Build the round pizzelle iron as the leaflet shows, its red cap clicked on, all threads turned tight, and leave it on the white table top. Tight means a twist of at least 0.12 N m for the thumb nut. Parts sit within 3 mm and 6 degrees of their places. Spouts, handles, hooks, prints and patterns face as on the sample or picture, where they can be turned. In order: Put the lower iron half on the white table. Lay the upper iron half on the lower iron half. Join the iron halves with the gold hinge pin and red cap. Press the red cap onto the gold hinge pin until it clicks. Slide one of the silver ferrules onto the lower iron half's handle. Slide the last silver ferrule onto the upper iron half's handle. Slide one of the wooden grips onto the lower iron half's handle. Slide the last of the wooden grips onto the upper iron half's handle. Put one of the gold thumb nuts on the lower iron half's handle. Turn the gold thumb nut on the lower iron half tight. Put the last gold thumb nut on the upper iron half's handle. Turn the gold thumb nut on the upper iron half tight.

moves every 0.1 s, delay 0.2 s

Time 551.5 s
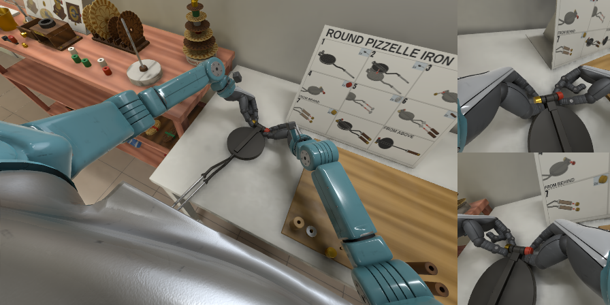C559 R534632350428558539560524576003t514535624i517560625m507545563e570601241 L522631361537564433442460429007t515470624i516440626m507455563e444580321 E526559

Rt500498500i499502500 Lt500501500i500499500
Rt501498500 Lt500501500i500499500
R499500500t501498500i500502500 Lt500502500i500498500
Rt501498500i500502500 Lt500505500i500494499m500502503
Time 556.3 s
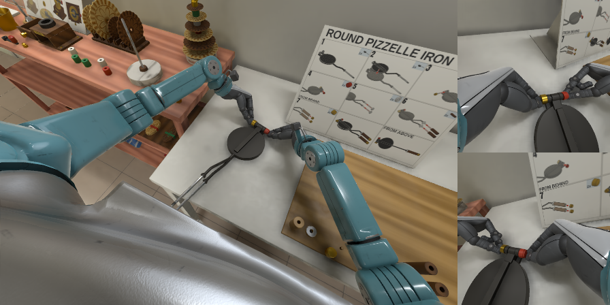C559 R537632348429559538561524576000t513539625i517548625m506544566e572601240 L519631363537566434444460428000t514460625i517450625m506456571e443580321 E526559

R495498498 L503501496t501498499i500499500m500500501
R498498497m500500501e504499497 L500500499m500500502
R500498498t502509497i501492497 L498500500m500500503
R500499499t502510497 Lt501494499i500501500
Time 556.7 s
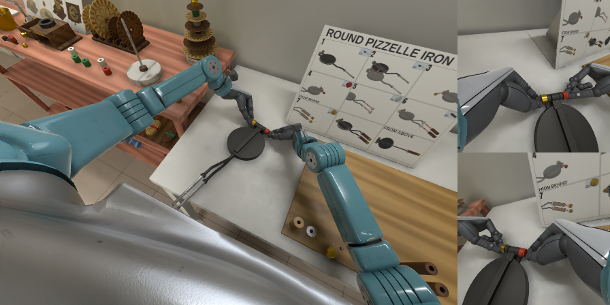C559 R537631347428558539560524576000t513540624i517550625m506544568e572601238 L519631362537565433442460429000t514461625i517450625m506457571e443580321 E526559

Rt502511496i502489496m500500499 Li500502500m500500501
Rt503512496m500500498 Lt501493498i500503499
Rt503512496i502487495 Lt503480492i503518492m500500497
Rt503513495m500501498 Lt503479492i503519492
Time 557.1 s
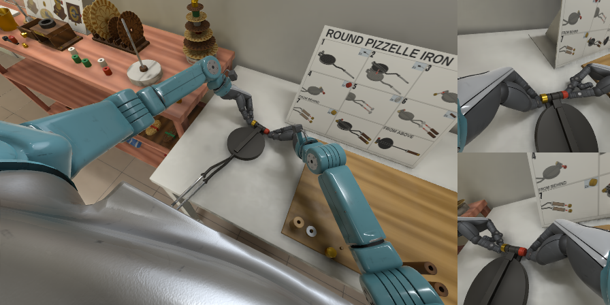C559 R537631347428557539560524576000t513541624i517551625m506544568e573601238 L519631362537564433442460429000t514460625i517449625m506457574e444579321 E526559

Rt503514495i503485494 Lt503481492m500500497
R500500500 Lm500500498
R502500498t503507497i502493497m500499501 L499500501t503491495i501510495m500500499
R504499497t502495499i500507500m500499505 L497499503t502505499i499496500m500500502
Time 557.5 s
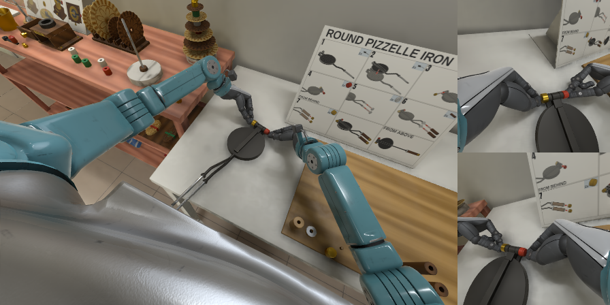C559 R537631347428557539560524576000t513541624i517550625m506545566e573601238 L519631363537564433442460429000t513457624i519450625m506456570e443579321 E526559

R506496495t501487500i498516501m500500506 L494496505t501515500i498483501m500500504
R507492494t501487500i498516501m500500506 L492492506t500515501i498483501m500500504
R507487494m500499503 L492487506t500511501i497488500
R506484495m500500502 L494484505t501504500
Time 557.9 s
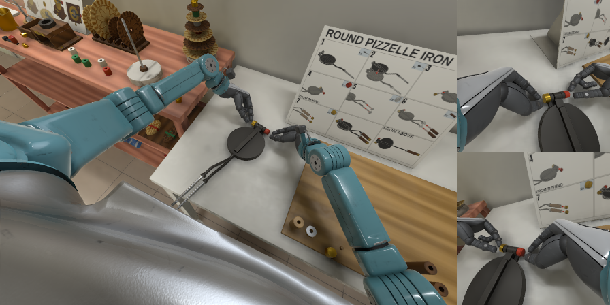C559 R539630345428557539560524576004t515533624i516560626m506544571e574601237 L517630364537564433442460429002t514466623i518441626m506457573e443579322 E526559

R504489497t500499500i499502500m500500501 L496488503i499499500
Li499500500
L500500500
R500500500 Lt500499501
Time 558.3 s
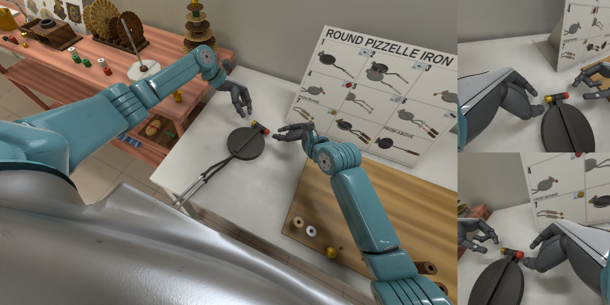C559 R541625344428557539560524576013t515527624i515567626m506544574e577601235 L515625366537564433442460429013t515473624i515433626m506457574e441577323 E526559

Rt500501501
R501499500501500499500
R509494502502499496500t500501500
R522485504503497491500
R536474506506495485500e532483506
R550463507508493479500e544475506
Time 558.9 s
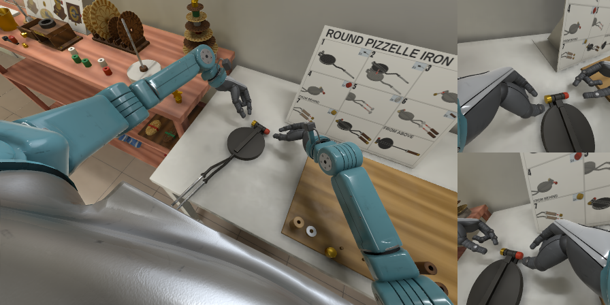C559 R543624344429559539560522577013t515528625i515567626m506544574e578601235 L515625366537564433442460429012t515472625i515433626m506457574e441577323 E526559

R561452505509492474500e550467504
R568442502509492470500e553459501
R570434497508492468500e553452496
R570429491507493467500e550447490
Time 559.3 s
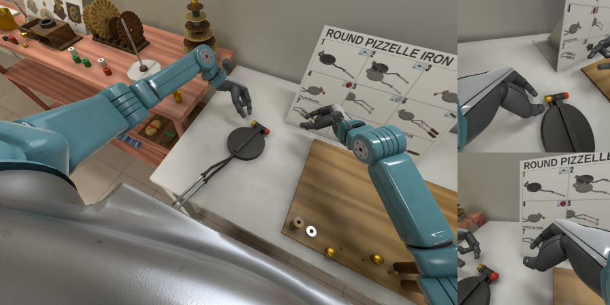C559 R563610347445573540555496583012t515528624i515567626m506544574e595591237 L515625366537564433442460429012t515472625i515433626m506457574e441577323 E526559

R567428484506495467500e544446484
R561431479505497470500e537449479
R551439476503498474500e529454477
R541449477502500479500e520463479
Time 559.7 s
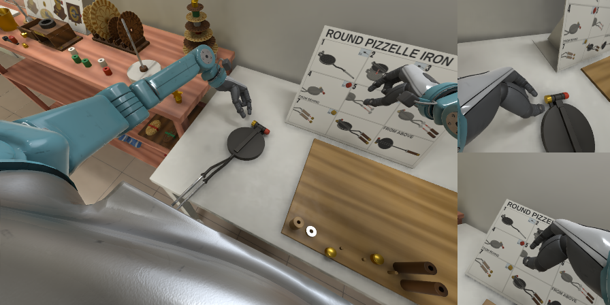C559 R598578342485587546534461585012t515528624i515567626m506544574e620564231 L515625366537564433442460429012t515472625i515433626m506457574e441577323 E526559

R530461481501500484500e513473482
R518475487500500490500e507484489
R508489494500500495500e503492495
R502497498
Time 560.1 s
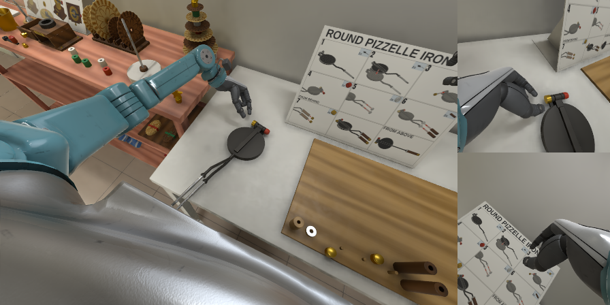C559 R615557334509587549521451584012t515528624i515567626m506544574e626552224 L515625366537564433442460429012t515472625i515433626m506457574e441577323 E526559

R500500500
hold
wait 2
L502499500501501500500
L509493498507503498500
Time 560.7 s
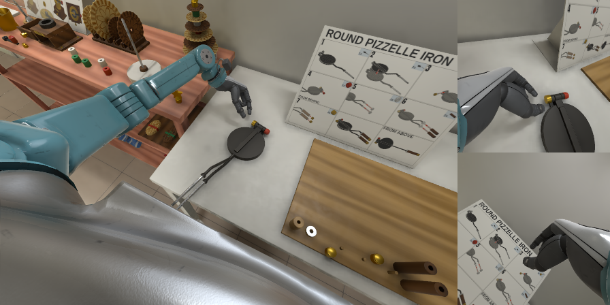C559 R616556333511587549520450584012t515528624i515567626m506544574e626551223 L515625366537564433442460429012t515472625i515433626m506457574e441577323 E526559

L519486496513505497500
L528479494519508495500
L535474492524510494500
L538472491526511493500
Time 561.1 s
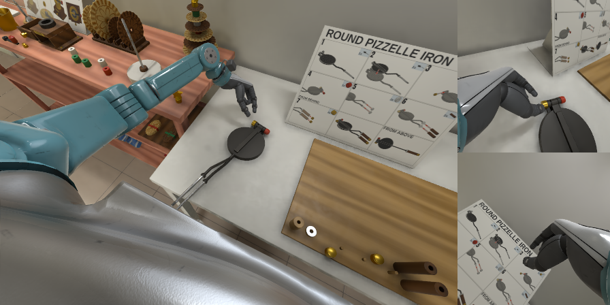C559 R616556333511587549520450584012t515528624i515567626m506544574e626551223 L520621365536571440437471428012t515472625i515433626m506457574e440577322 E526559

L538472491526511493500e505498502
L538473491526511492500
L537473491526511492500
L537473491526511493500
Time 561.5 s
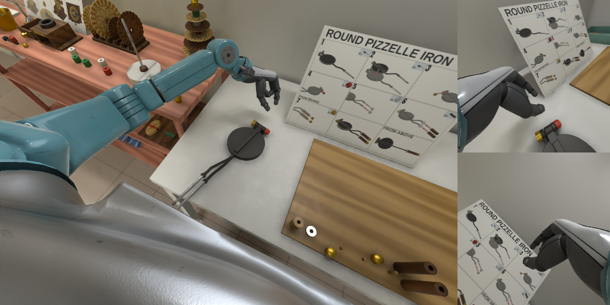C559 R616556333511587549520450584012t515528624i515567626m506544574e626551223 L536610362535587465424504435012t515472625i515433626m506457574e442577323 E526559

L537473491526511493500
L537475491526511493500
L535476492525510493500
L529480493521508494500
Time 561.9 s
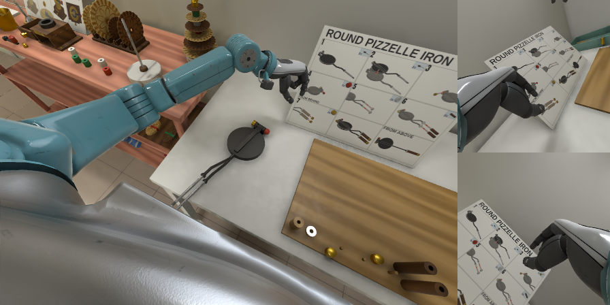C559 R616556333511587549520450584012t515528624i515567626m506544574e626551223 L552599360541591493417534456012t515472625i515433626m506457574e447577323 E526559

L521486495515506496500
L511492497508504498500
hold
L500500500500500499500
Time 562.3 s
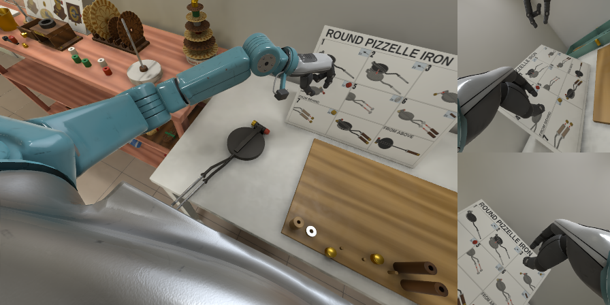C559 R616556333511587549520450584012t515528624i515567626m506544574e626551223 L564591358547587513416549477012t515472625i515433626m506457574e454576323 E526559

hold
hold
Re498506502
Re494518506
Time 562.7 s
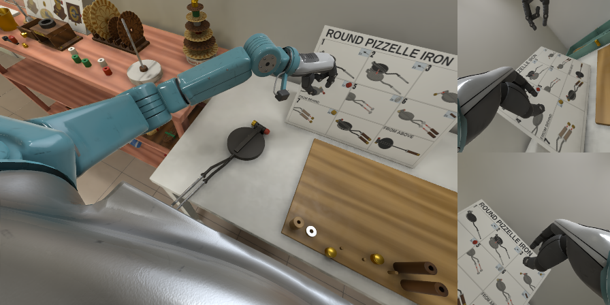C559 R616556333511587549520450584012t515528624i515567626m506544574e626551223 L564591358548587513416550477012t515472625i515433626m506457574e454576323 E526559

Re490527510
R500500500e486530513
Re483530515
Re481530517
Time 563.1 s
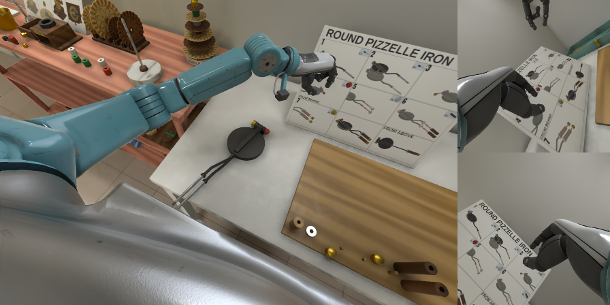C559 R616556333511587549520450584012t515528624i515567626m506544574e624558225 L564591358548587513416550477012t515472625i515433626m506457574e454576323 E526559

Re478530519
Re475528521
Re472526522
Re470523523
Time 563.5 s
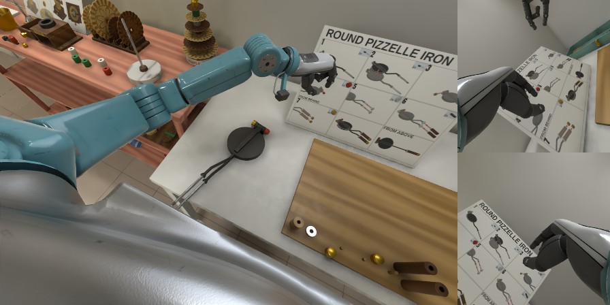C559 R616556332511587549520450584012t515528624i515567626m506544574e616571232 L564591358548587513416550477012t515472625i515433626m506457574e454576323 E526559

Re468520525
Re466517526
Re469512523
hold
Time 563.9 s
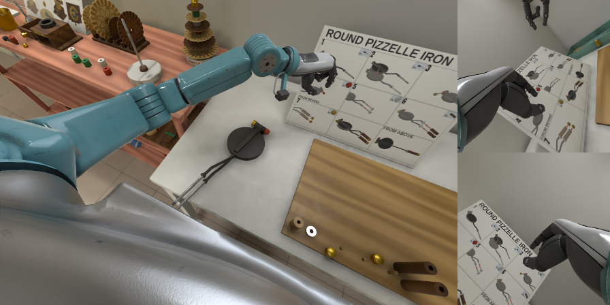C559 R616556332511587549520450584012t515528624i515567626m506544574e603581242 L564591358548587513416550477012t515472625i515433626m506457574e454576323 E526559

hold
R501500500
hold
hold
